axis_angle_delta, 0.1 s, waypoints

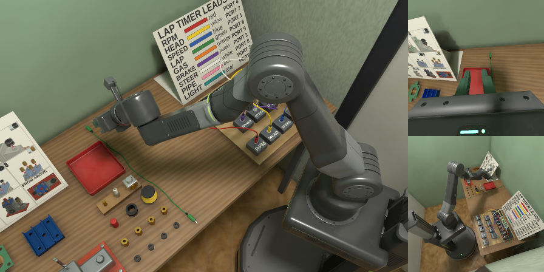R 768 162 232, 73 2 -69, -17 -96 -21, 23. Base. Camera 235 557 1042, 24 -50 -83, -89 -45 1

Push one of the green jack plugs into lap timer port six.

position: 8.5 -3.5 -9.0; rotation: -0.87 -0.13 0.48 11.4
base: 0.0 0.0 0.0
